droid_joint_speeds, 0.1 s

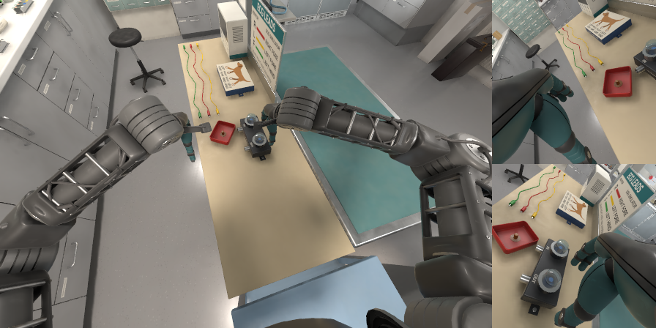R joints 76 53 -71 119 51 -88 70, 541 -194 181, 1 0 -100, 99 -16 1, 76, tips 15 2 124, 24 92 126, 6 92 126, -10 40 66. L joints 75 30 -65 109 47 -98 66, 548 62 213, 0 0 -100, -100 0 0, 96, tips 15 12 123, 21 -106 124, 4 -106 125, -13 -107 122. Torso joints 338. Camera 221 -18 622, 44 -13 -89, -29 -96 0

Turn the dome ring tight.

[0.02, 0.17, 0.10, 0.19, 0.17, 0.14, -0.31, 0.21, 0.000, 0.000, 0.000, 0.000, 0.000, 0.000, 0.000, 0.000, 0.000, 0.000, 0.000, 0.000, 0.00, 0.00, 0.00, 0.00, 0.00, 0.00, 0.00, 0.00, 0.000, 0.000, 0.000, 0.000, 0.000, 0.000, 0.000, 0.000, 0.000, 0.000, 0.000, 0.000, 0.000]
